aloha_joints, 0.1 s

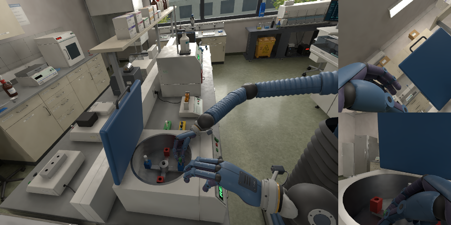R joints 77 16 -76 75 45 -30 76, 936 198 1098, 18 71 -68, 94 8 33, 7, tips 16 23 145, 16 52 142, 7 38 69, -9 36 58. L joints 80 71 -61 104 52 -28 36, 836 452 1348, 74 -20 -64, -62 17 -77, 57, tips 15 -6 144, 23 -77 142, 6 -77 142, -10 -78 138. Torso joints 429. Camera 828 700 1769, 20 -78 -59, -98 -16 -12
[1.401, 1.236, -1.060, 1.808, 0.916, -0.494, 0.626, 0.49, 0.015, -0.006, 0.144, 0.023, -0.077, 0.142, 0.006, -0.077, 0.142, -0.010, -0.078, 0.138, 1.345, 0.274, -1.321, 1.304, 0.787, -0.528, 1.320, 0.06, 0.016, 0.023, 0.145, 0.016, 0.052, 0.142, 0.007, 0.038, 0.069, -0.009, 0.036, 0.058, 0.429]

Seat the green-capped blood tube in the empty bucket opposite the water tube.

[1.401, 1.235, -1.060, 1.808, 0.916, -0.494, 0.626, 0.48, 0.015, -0.006, 0.143, 0.023, -0.077, 0.142, 0.006, -0.077, 0.142, -0.010, -0.078, 0.138, 1.344, 0.273, -1.322, 1.301, 0.787, -0.527, 1.319, 0.00, 0.017, 0.031, 0.145, 0.017, 0.044, 0.139, 0.007, 0.037, 0.067, -0.009, 0.036, 0.058, 0.429]
